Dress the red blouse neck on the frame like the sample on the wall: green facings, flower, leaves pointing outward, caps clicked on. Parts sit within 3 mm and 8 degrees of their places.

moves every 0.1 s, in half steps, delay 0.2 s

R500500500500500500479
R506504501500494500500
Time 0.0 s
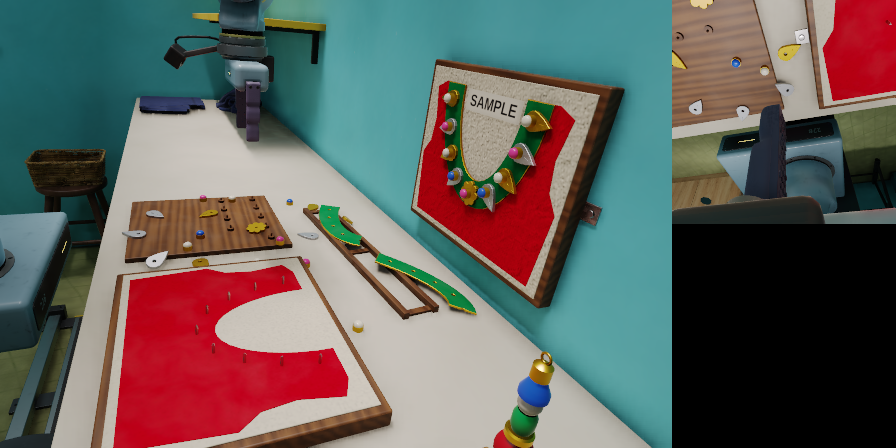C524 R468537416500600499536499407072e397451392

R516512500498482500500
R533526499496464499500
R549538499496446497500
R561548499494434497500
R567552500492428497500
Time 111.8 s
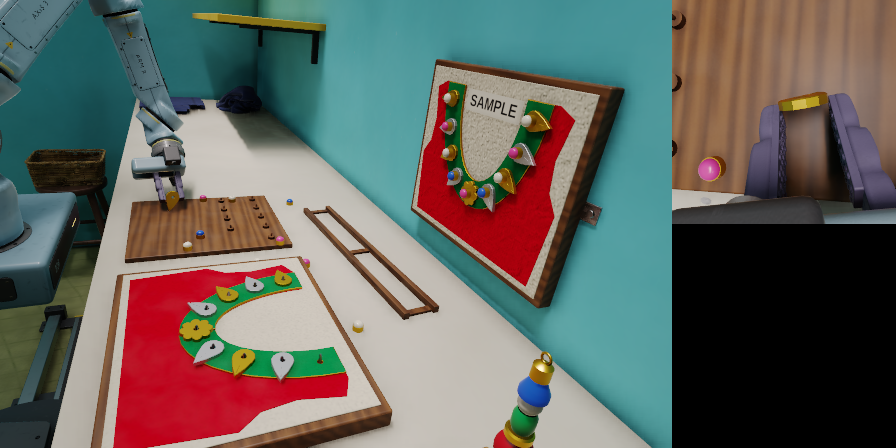C524 R424589465538567436414500449026e380477482

hold
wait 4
R500502502502500500500
R497502504
R495506507507500505500
R494506511513500508500
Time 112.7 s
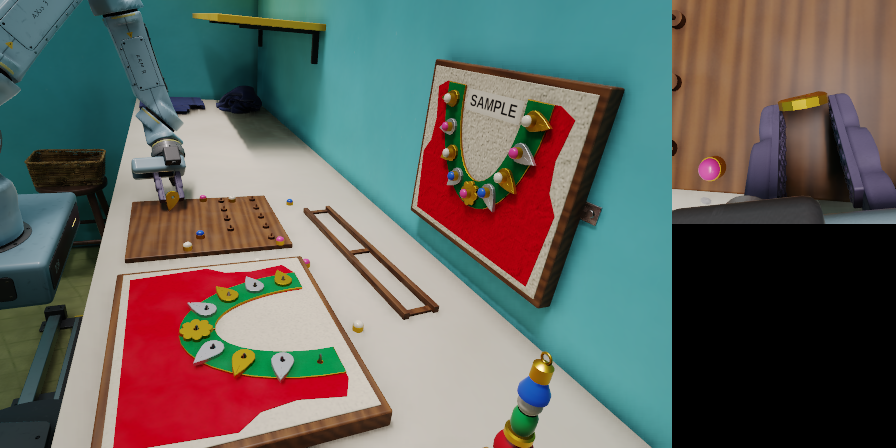C524 R424589465538567436414500449026e380477481

R495506509519500511504
R495506509523498511500
R497506508524500514500
R497506508524500514500
R499504506520500513500
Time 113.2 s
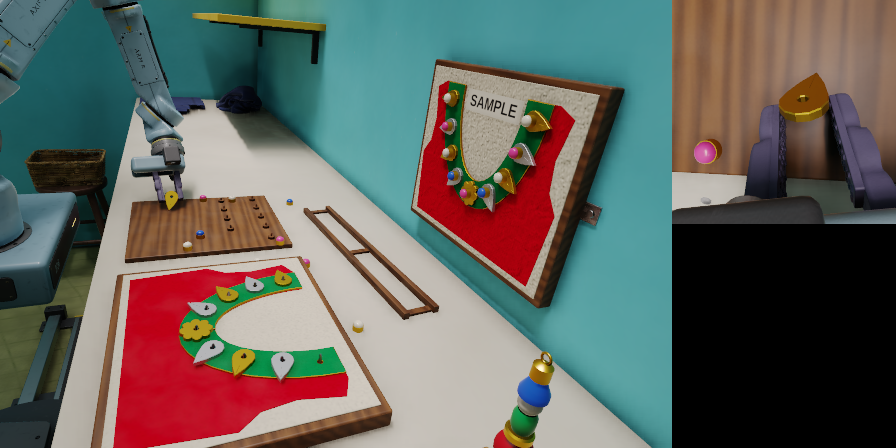C524 R422590468532579447414500449022e384472475

R497502504517500509500
R500502502
R498502500502500502500
R500500500500500502503
hold
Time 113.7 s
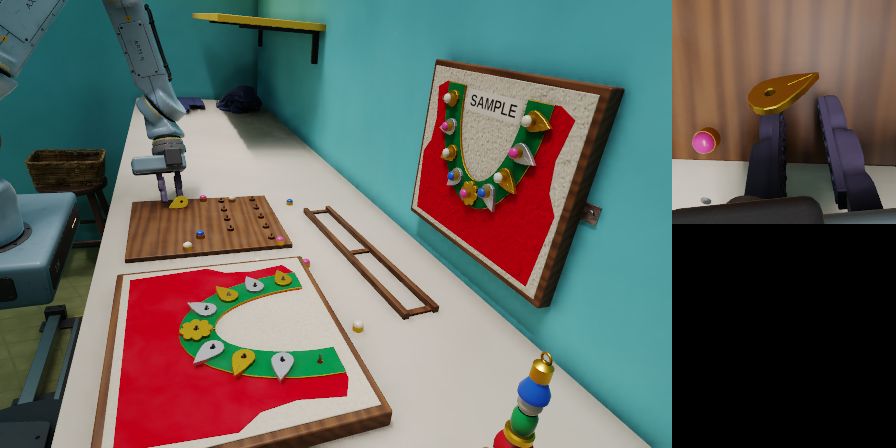C524 R422591469525588459414501449020e387470469

hold
hold
hold
R500500502
R497500504
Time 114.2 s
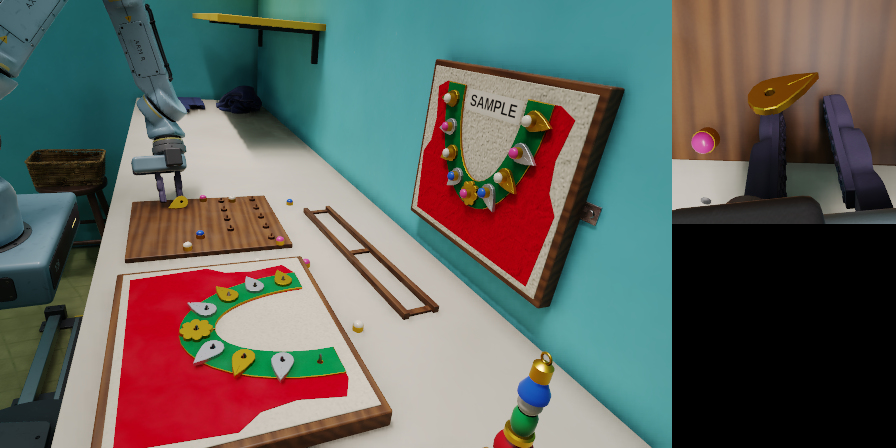C524 R422591469524588459414500449023e387469469

R495500505
R495500507
R497500508
R497500508
R497500508
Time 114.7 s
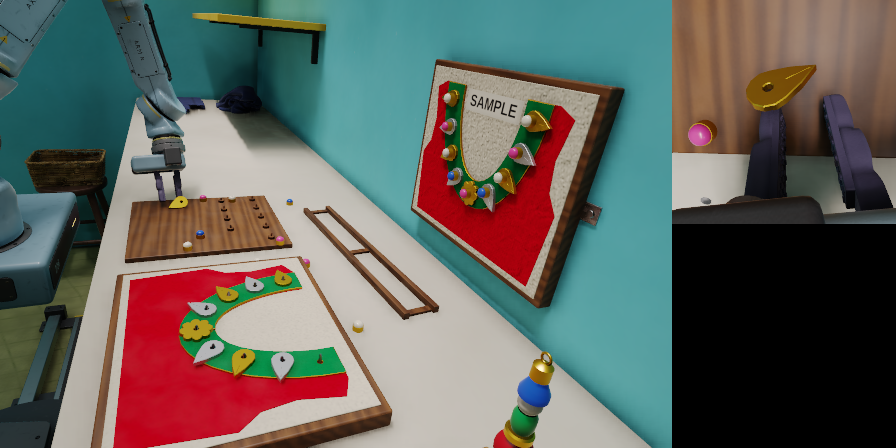C524 R421591470524588459414500449023e387470470

R495500507
R497500506
R497500504
hold
hold
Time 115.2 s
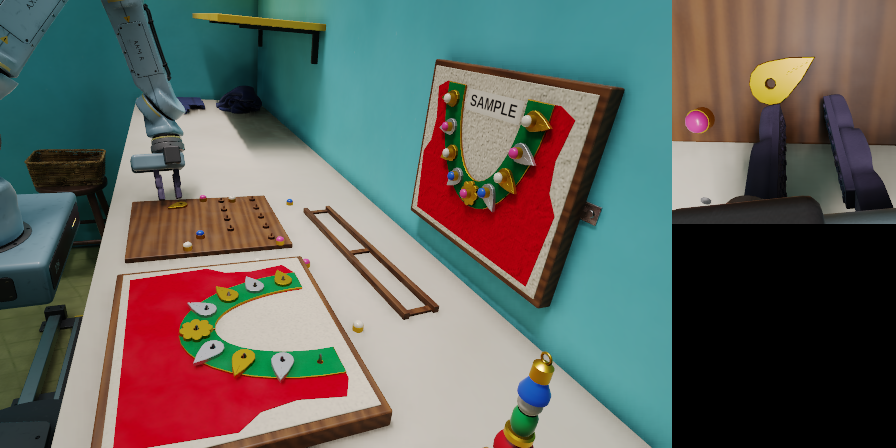C524 R420591472524588459414500449023e386470470

R500500500
hold
R500500500500498500510
R500496500501494504500
R500492500501484510500
R502490500501466520500
R502492500504448529500
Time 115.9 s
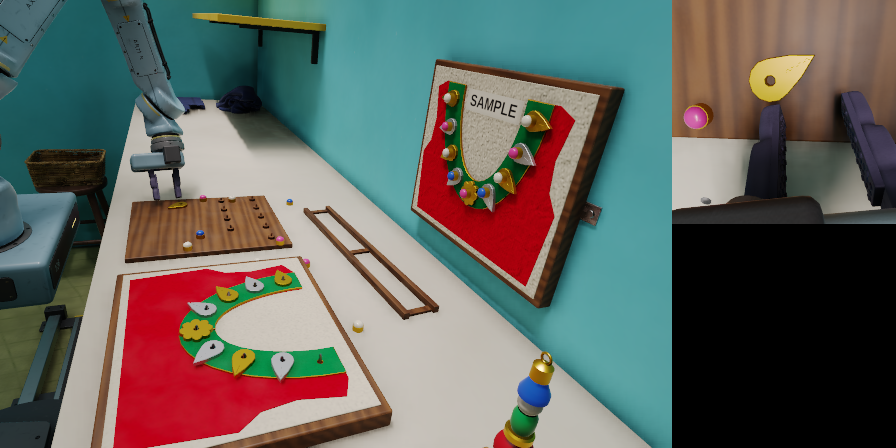C524 R420590472524589460417497444033e387469468

R504494499505436533500
R502498498507430533500
R502498498509424534500
R502498498511422532500
R502498500512422528500
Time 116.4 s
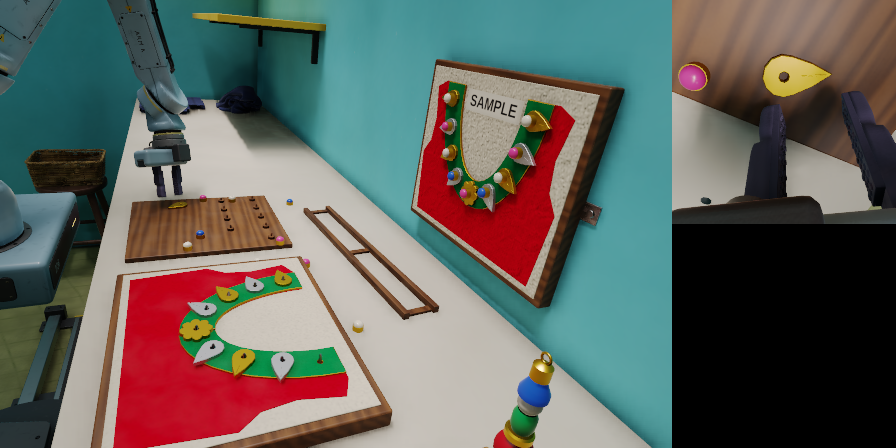C524 R420589472514596476465483408033e396464455

R502498500513422524500e546498436
R502496498515424518500
R502496498516430516500
R502498500512446512500
R502500500509466505500
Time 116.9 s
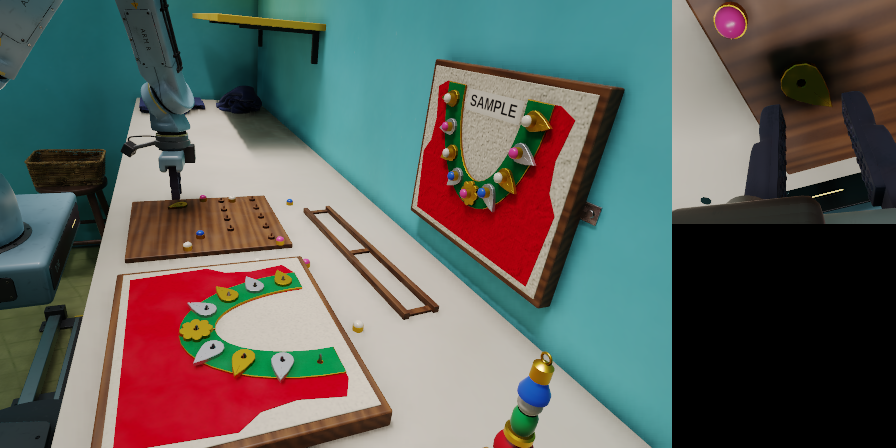C524 R421588472503600496536495407033e407464438

R500500500504484503500
R500500500502494500500
hold
hold
R498512498498502500500
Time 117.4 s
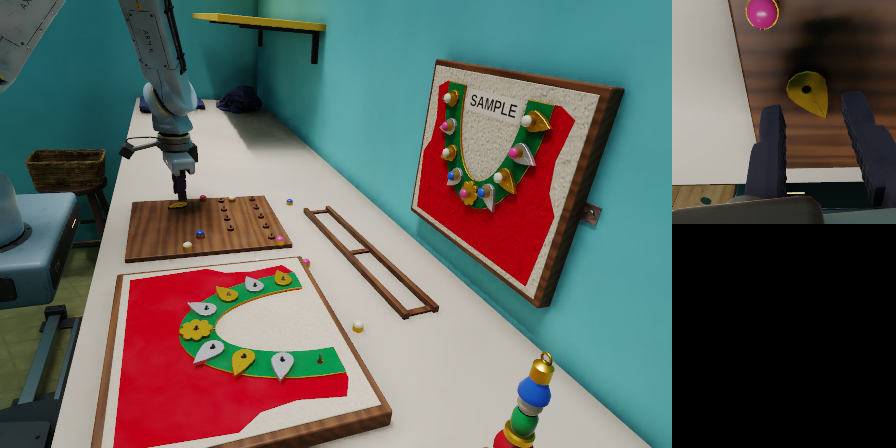C524 R421588472500600500551500414033e409464434

R498524498
R498526500500502500500
R500520498
R500512498
R500504500
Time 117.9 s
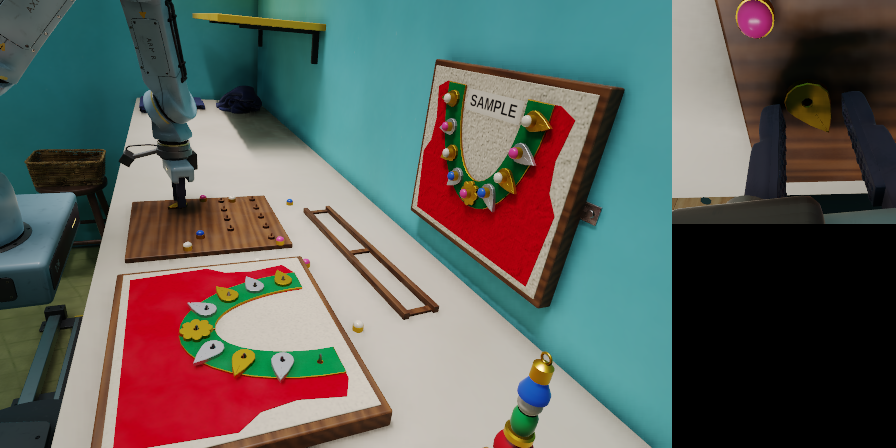C524 R421593471500600500550500414033e411467439

hold
R500498500500500500487
hold
R500500500
hold
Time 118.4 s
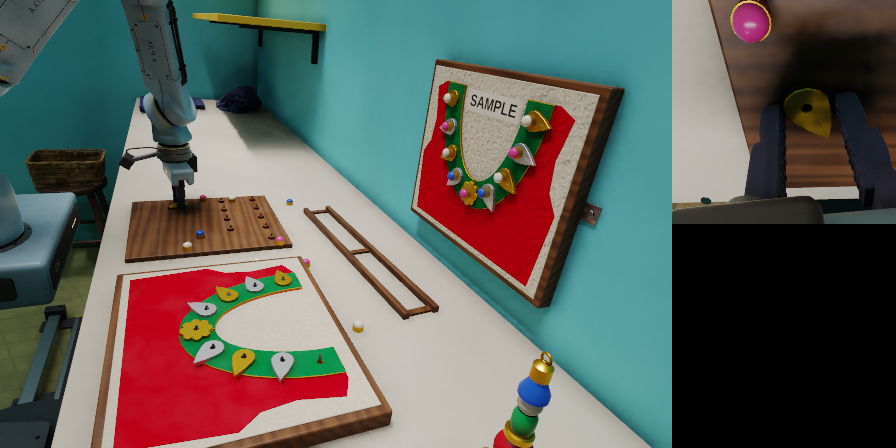C524 R421593471500600500550500414026e411467439

hold
hold
R500494500500500500490
R500484500
R505470495500498500500
R511460483500496500500
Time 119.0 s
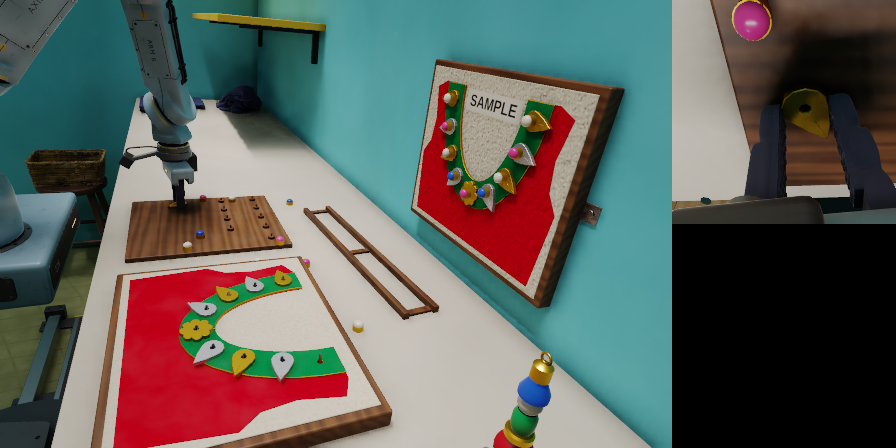C524 R421592471500600500550500414026e411466438

R524464461500492502500
R537476441500486502500e507490428
R550490422500482500500e513498423
R557496411500480500500
R560500408500478500500
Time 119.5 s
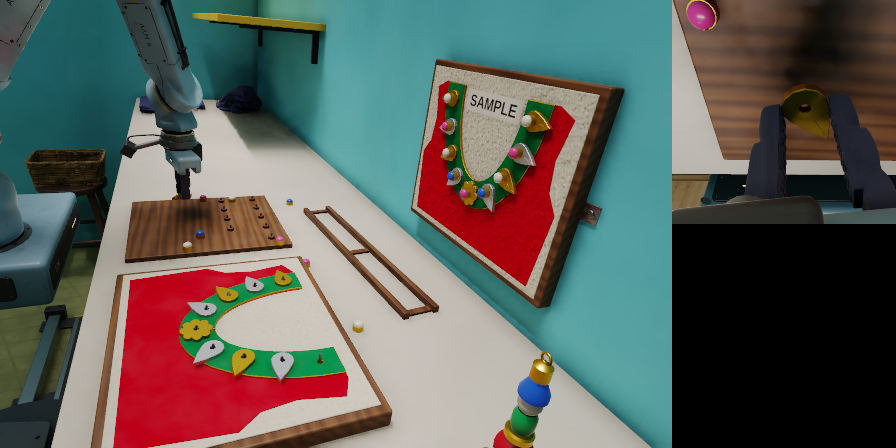C524 R429584459500600500559500419026e410462421

R560500406500478500500
R558500409500480500500
R560500410500480500500
R560500408500478500500
R560500406500478498500e505518422
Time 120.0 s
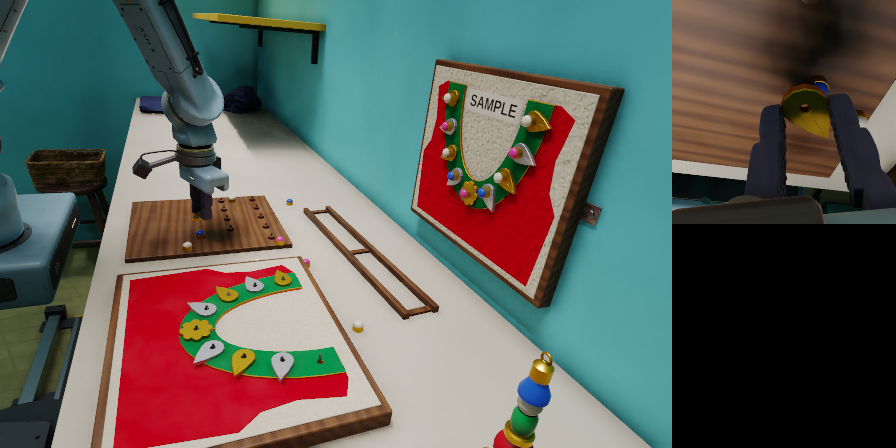C524 R445584434499600500573501432026e413465400

R558500407500478498500e505522426
R558500407500478500500e504524430
R560498408500478500500e504528434
R560500408500480500500e503530436
R560500408500478498500e503534438
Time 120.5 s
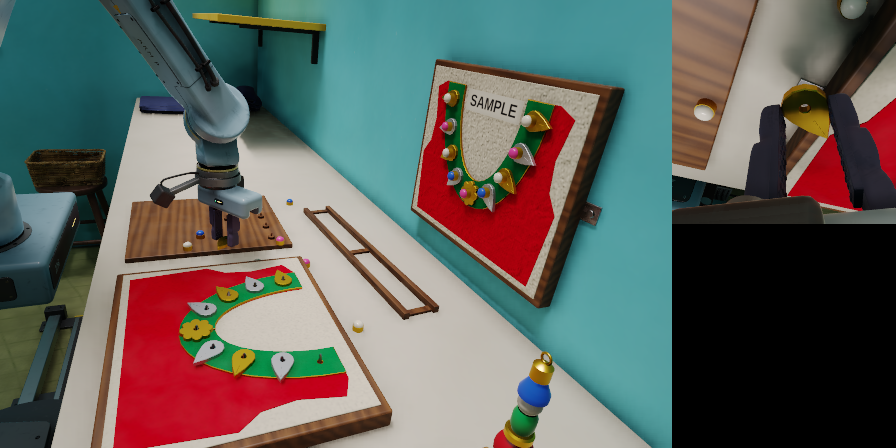C524 R461584409499600501586501448026e415471380

R560500410500478498500e504534442
R562498406500478500500e506538446
R560498408500478500500e509540451
R560500408498478498500e509542453
R560500408498478498500
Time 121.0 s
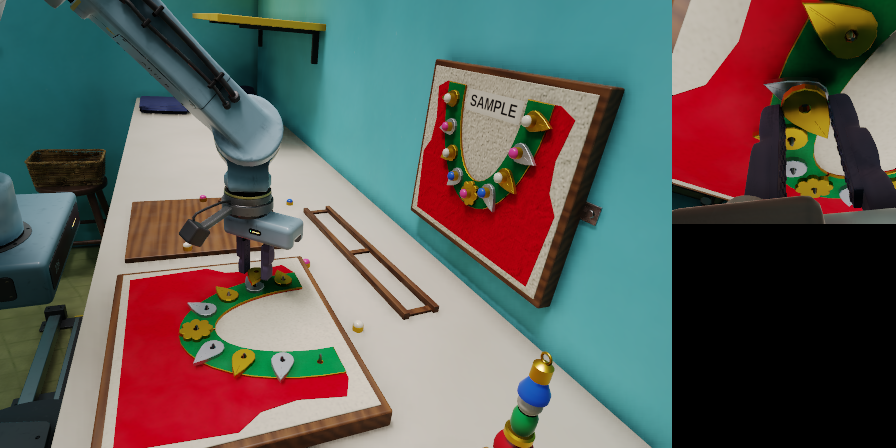C524 R478584383499600501594501466026e416481364

R560500408500478500500
R560498410500480500500
R557500411500480500500
R550502422500482498500
R537502443500486498500
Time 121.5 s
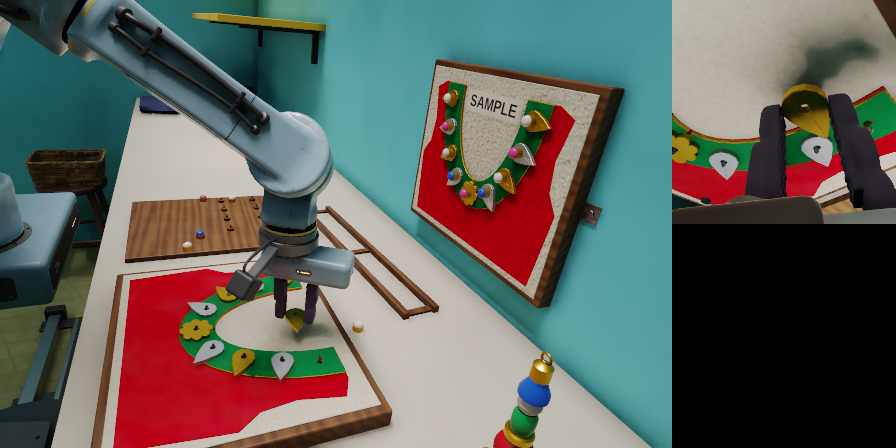C524 R493584359499600501599501485026e421494355

R523502465500492500500
R512502486500496500500
hold
R500500500
hold
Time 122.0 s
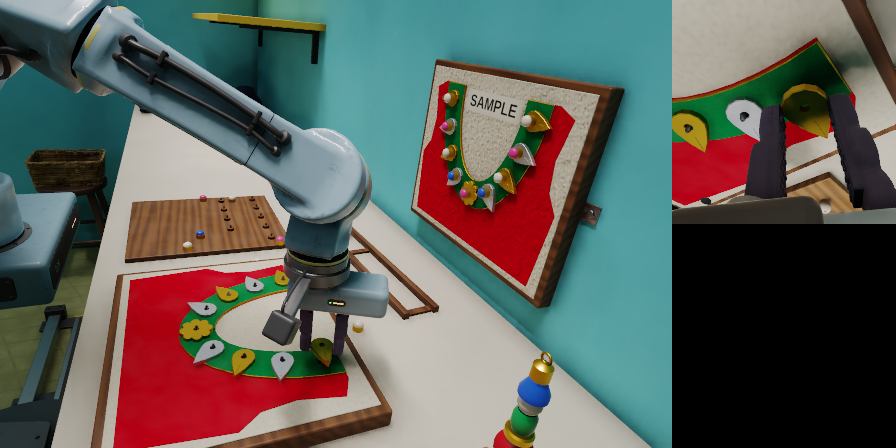C524 R499585350499600502600501492026e424500353

hold
R498502500500500498500
R498506500
R500510500
R500512500
R500512500
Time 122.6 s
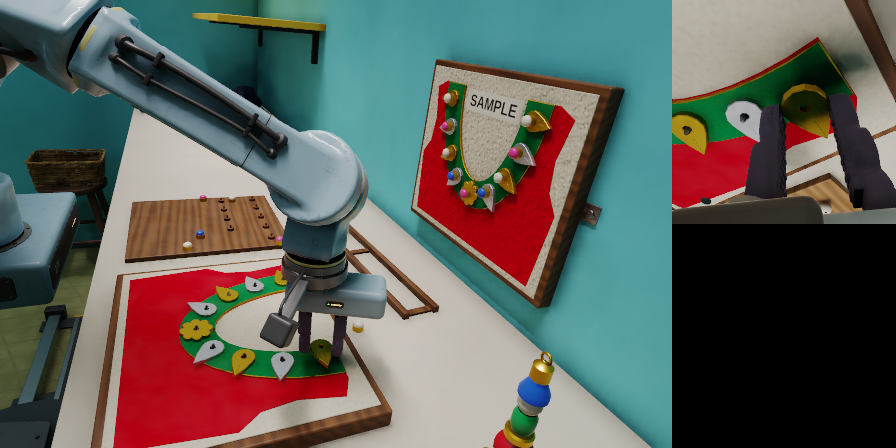C524 R499586350500600502600500492026e424501353

R500510498
R502510500
R500508500
hold
R500502500
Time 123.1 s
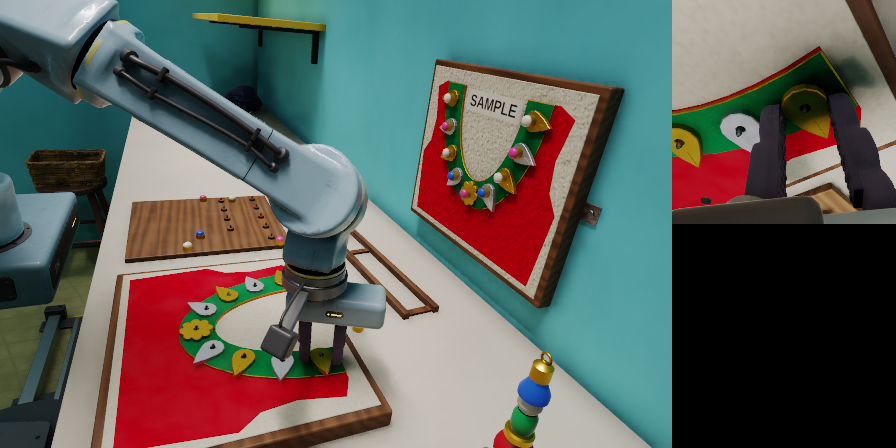C524 R499589350500600502600500492026e424502352

hold
R500500500
R500500500500500500510
R500500500500500500505
hold
hold
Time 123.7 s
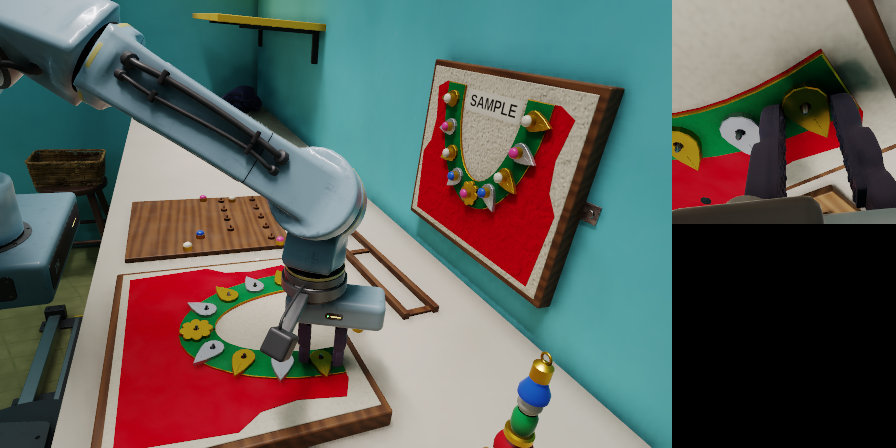C524 R499589350500600502600500492031e424502352

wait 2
R500494500
R500488502
R504480511
R511474522500498500490e503492508
R524478544
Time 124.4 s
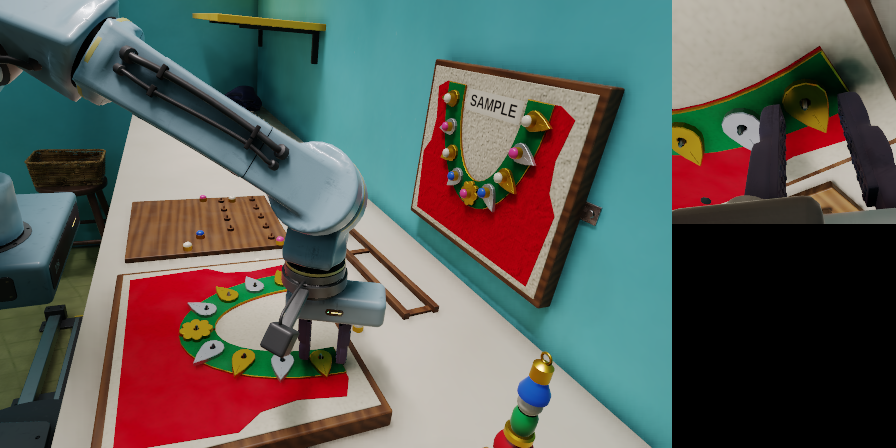C524 R499587351500600502600500492031e424501353

R533488563500500500500
R543496579
R545500579498500500500
R540508569
R532512555498500500500
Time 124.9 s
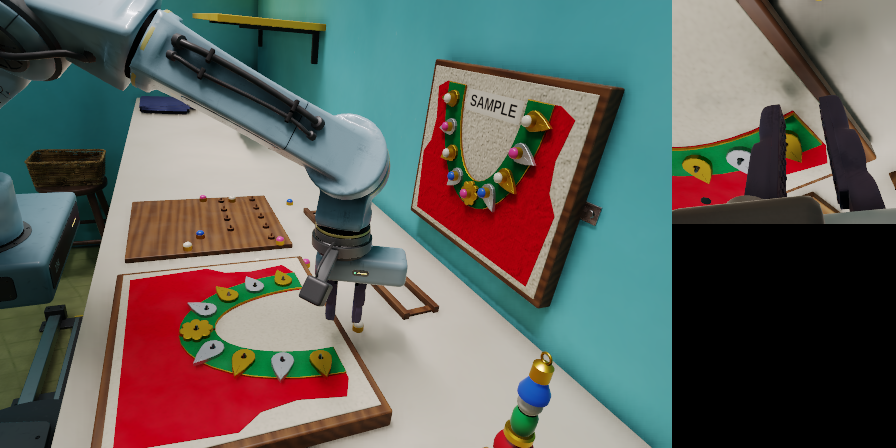C524 R509584368500600501600500493021e432502363

R519516533
R510514516
R502508502
R500502502500500500500
hold
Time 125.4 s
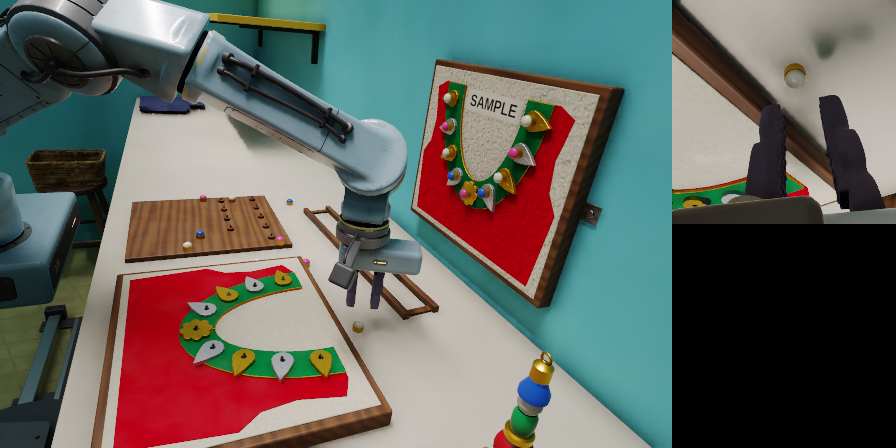C524 R513587376500600500600500493021e437505368

hold
R500512498
R500524500
R500530500
R500530500
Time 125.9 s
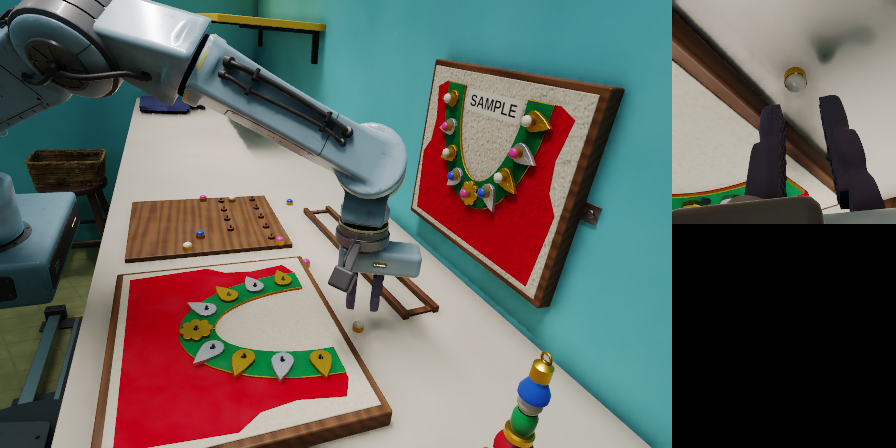C524 R513589376500600500600500493021e437506368

R502526500
R502518500
R500510500
hold
hold
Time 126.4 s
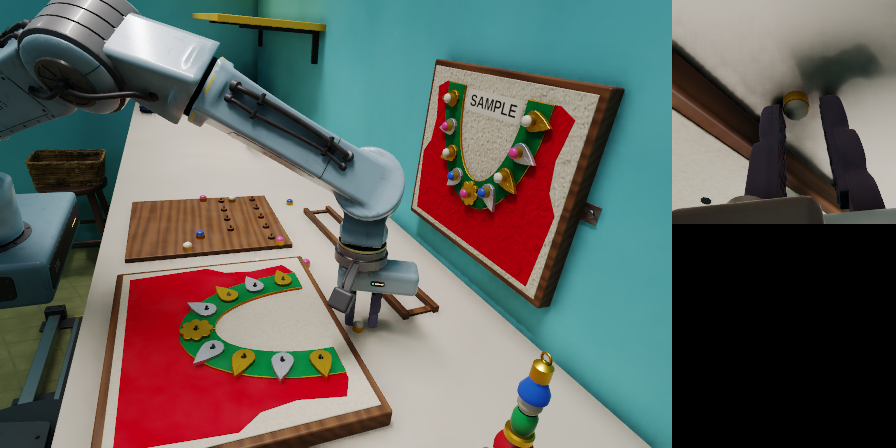C524 R513595376500600500600500493021e439509368

R500500500500500500479
hold
hold
hold
hold
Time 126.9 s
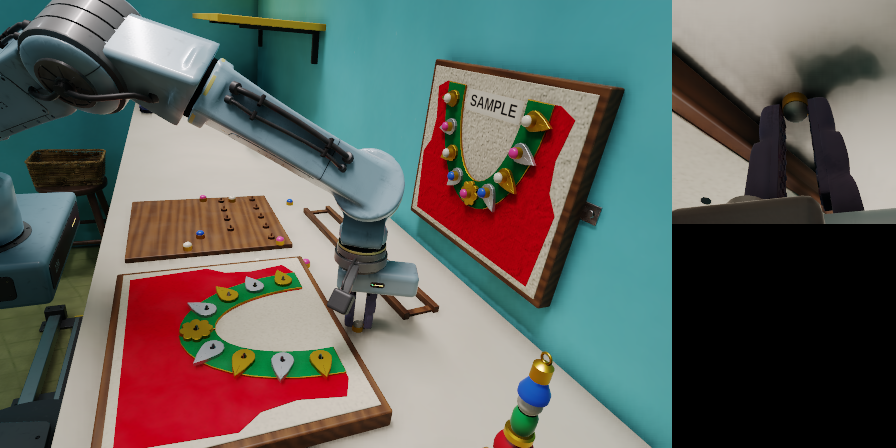C524 R513595376500600500600500493014e439509368

hold
R500494500
R500482500e494494497
R498464500e490486497
R495450495
R480450485
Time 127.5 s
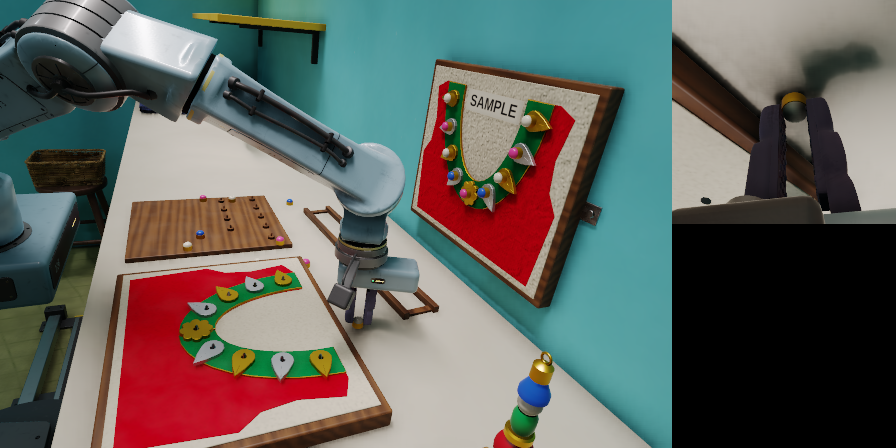C524 R513591376500600500600500493013e438508367

R460460470
R440476453502502500500
R424490440
R415498433502502500500
R411500430e429464447
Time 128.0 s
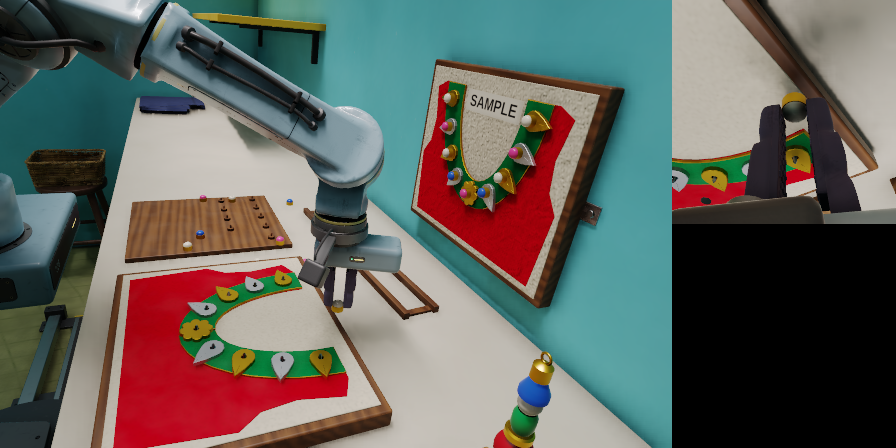C524 R501582366500600501600500492013e426496360

R415502433500504500500e432470452
R426504443e441478461
R445502460e457484476
R468502473
R486502488
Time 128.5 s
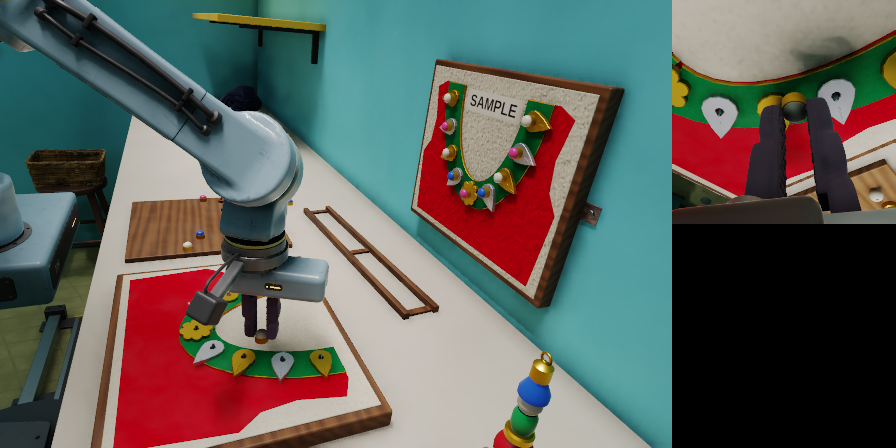C524 R481583350501600501600499490013e409489349

hold
hold
hold
R500504500502500502500
R500510500
R502514500
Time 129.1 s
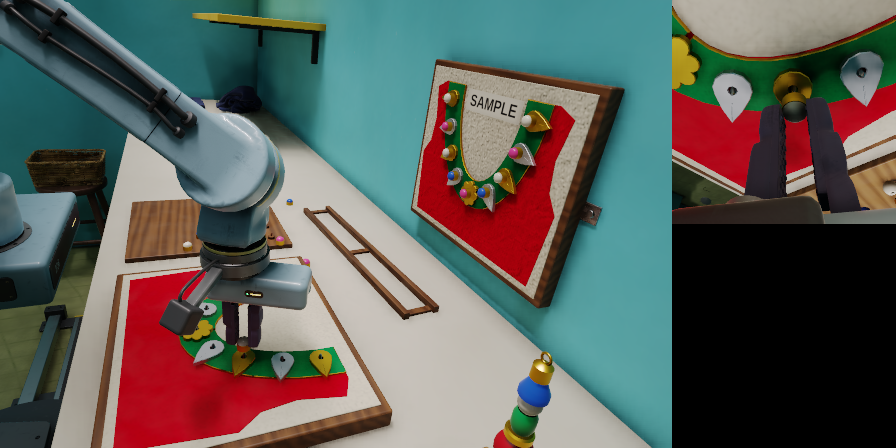C524 R479583349501600501600500490013e408488348

R500514500
R500516500
R500518498
R500520498
R500526498
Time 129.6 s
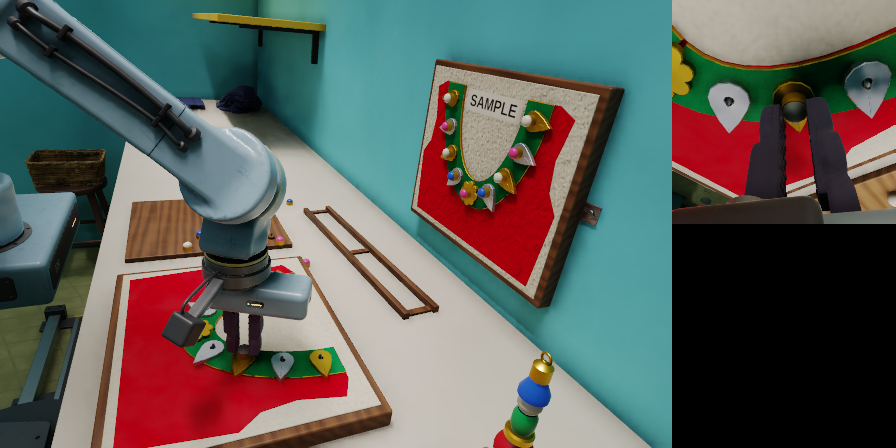C524 R479586349500600502600500490013e409490347

hold
R500522498
R500512498
R500504498
R500502498
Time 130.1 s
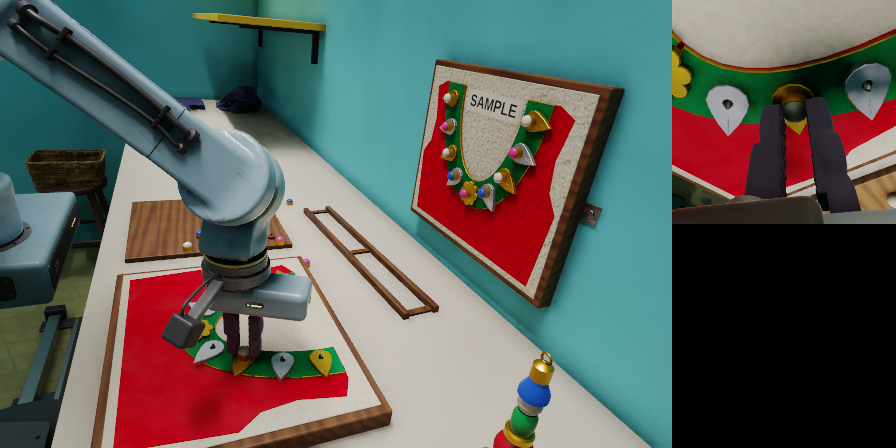C524 R479586349500600502600500490013e409490347

hold
R500500498
hold
hold
R500498498
hold
R500496498
hold
hold
R500500500
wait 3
R500500500500500500510
R500500500500500500507
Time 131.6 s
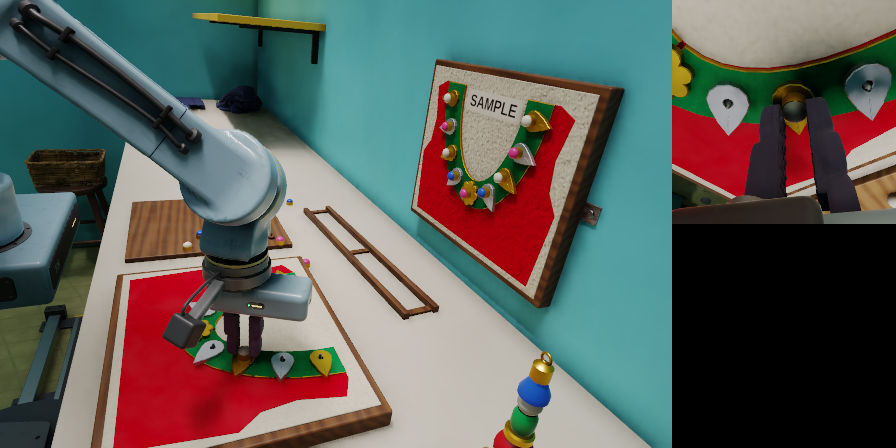C524 R479586349500600502600501490013e410490348

hold
hold
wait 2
R500492500
R498484502
R492476513
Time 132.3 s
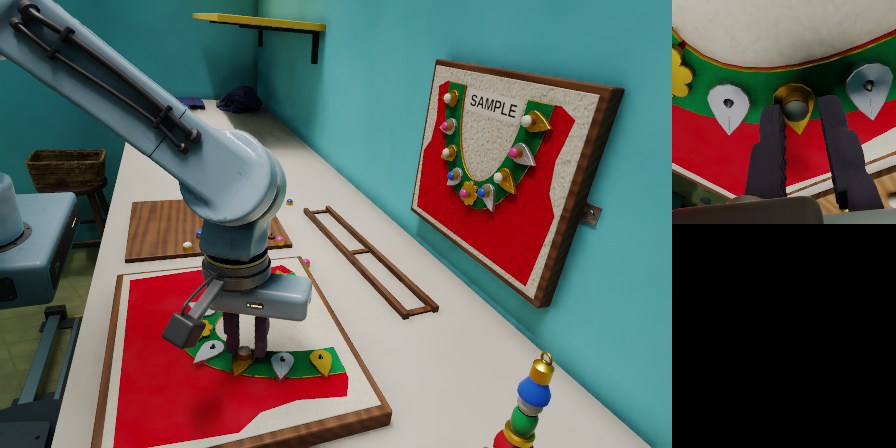C524 R479586349500600502600501490020e409490348

R486474528
R476480553
R467490576
R461498589
R458500595500502500500e493466535
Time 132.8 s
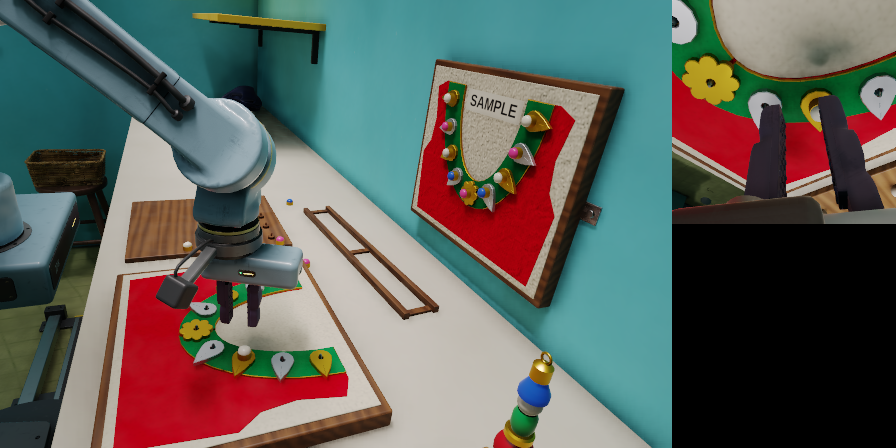C524 R474580360500600502600500490020e406482353

R455502599e496468538
R457502597e502468545
R458502595e505472547
R457502597498500502500e507474550
R458502595
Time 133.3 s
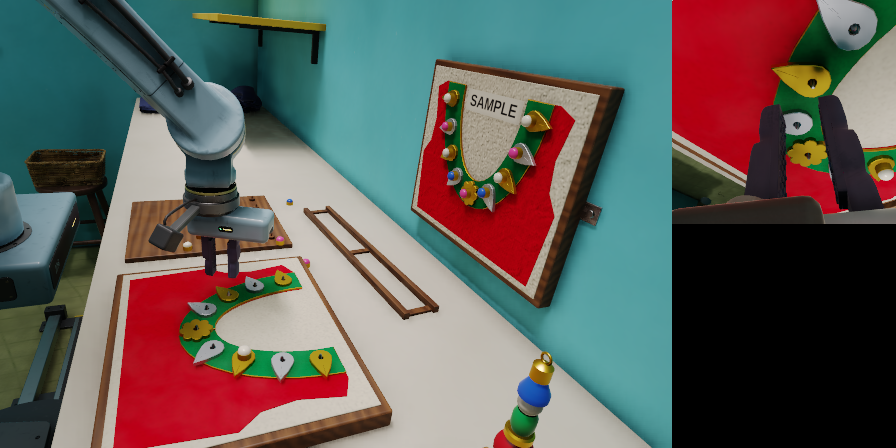C524 R462581386500600502599500490020e406473365

R457504597
R455504597
R457502597
R457502597
R460502593500500500500
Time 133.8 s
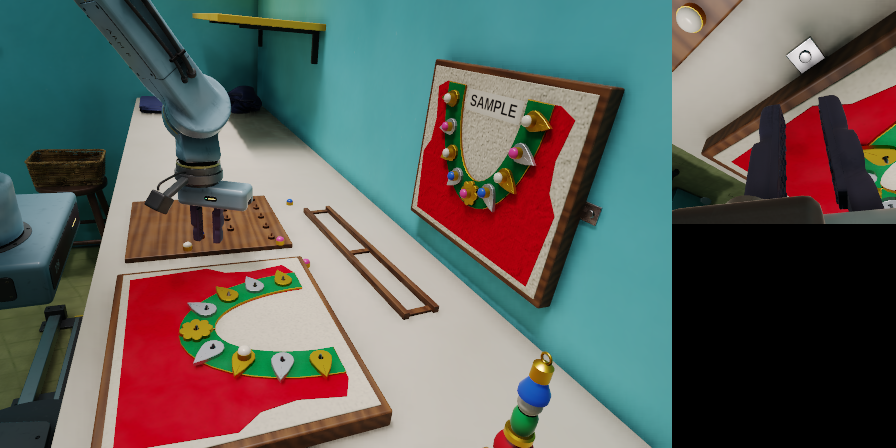C524 R450581412500600500599500490020e408467380

R464508582e516494553
R470512566e518500543
R479514543500500500500e518504529
R491512523e514506518
R497508506
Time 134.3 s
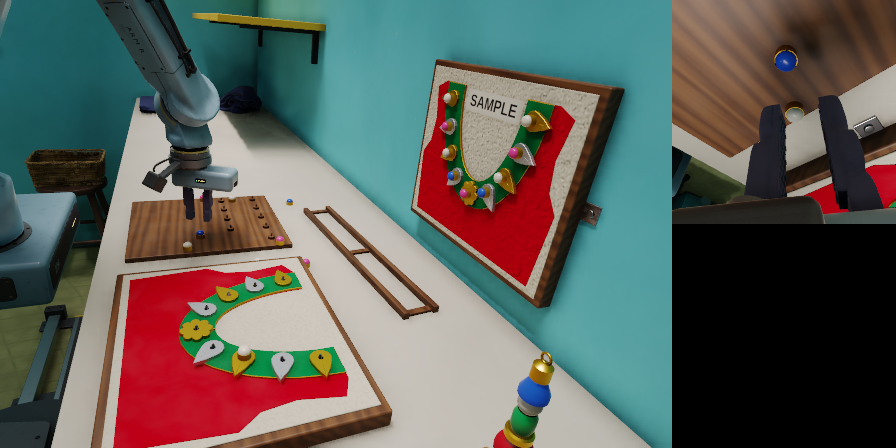C524 R442583432500600500599500490020e412465394

hold
R500500500
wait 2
R502510502
R503520505
R503526505
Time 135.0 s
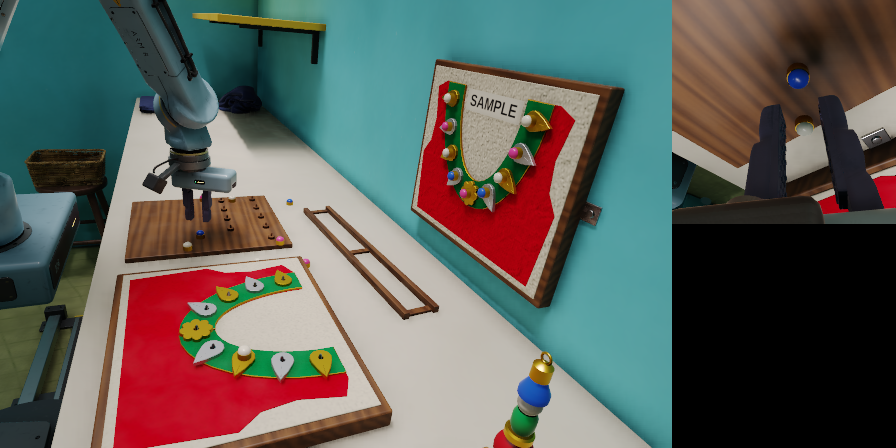C524 R441585433500600500599500490020e414466395

R502526500
R502522500
R502516500
hold
R500502500
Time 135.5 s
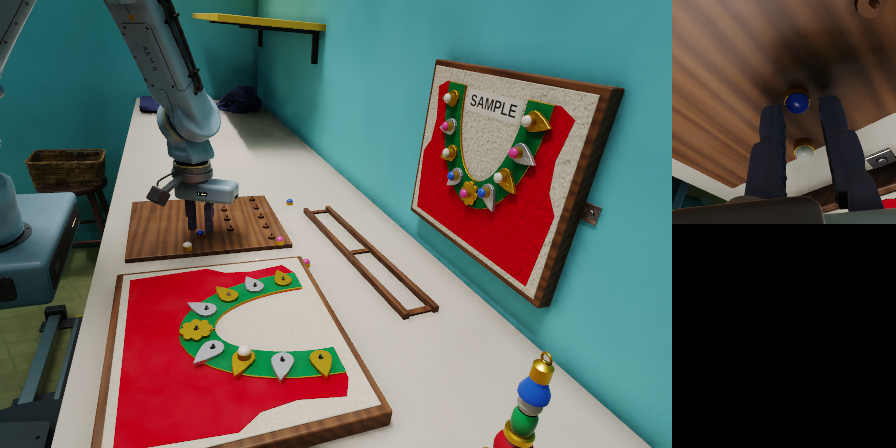C524 R442591433500600500599500490020e419469397

hold
R500500500500500500480
hold
hold
hold
